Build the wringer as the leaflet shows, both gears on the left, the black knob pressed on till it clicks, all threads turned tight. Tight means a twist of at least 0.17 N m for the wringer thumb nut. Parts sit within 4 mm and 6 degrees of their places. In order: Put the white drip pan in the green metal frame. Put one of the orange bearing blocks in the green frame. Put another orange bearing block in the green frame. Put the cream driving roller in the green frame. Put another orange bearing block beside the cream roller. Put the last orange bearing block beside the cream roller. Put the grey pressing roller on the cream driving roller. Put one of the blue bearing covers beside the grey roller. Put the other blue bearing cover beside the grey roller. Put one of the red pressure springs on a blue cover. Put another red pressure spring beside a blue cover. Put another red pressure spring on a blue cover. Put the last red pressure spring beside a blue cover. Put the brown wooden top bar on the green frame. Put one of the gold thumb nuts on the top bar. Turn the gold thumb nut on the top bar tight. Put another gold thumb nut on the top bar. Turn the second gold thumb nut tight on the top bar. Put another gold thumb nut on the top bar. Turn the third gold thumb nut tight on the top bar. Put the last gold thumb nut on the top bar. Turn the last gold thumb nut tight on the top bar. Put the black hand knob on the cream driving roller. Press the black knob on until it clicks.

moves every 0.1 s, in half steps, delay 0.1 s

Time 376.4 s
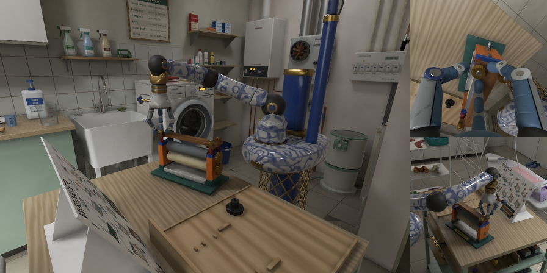C518 R455560468499600501574500567035t500474647i522513647m478513647e505512530

Rt500504500i498498500m503498500
Rt500506500i496497500m505497500
R500498500500502500500m505497500
R500498500500508500500t500506500i496498500m505497500
R500500500500514500500t500506500i495498500m506497500
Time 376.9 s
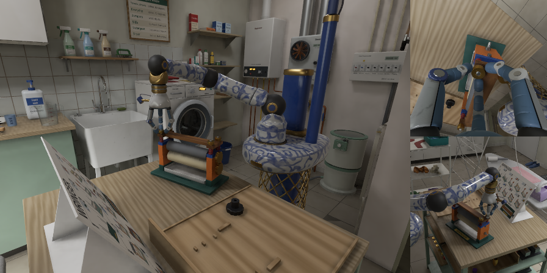C518 R454560468499600501576500565024t500480647i518510647m483510647e505512530

R500500500500528500500t500501499i496498500m505497499
R500500500500546500500t500502499i499500500m502499499
R500500500500578500500t500507497i493497497m507495496e504490499
R500500500500604500500t500512495i487494493m512491493
R500500500500616500500t500512495i487493493m512490493e507482496
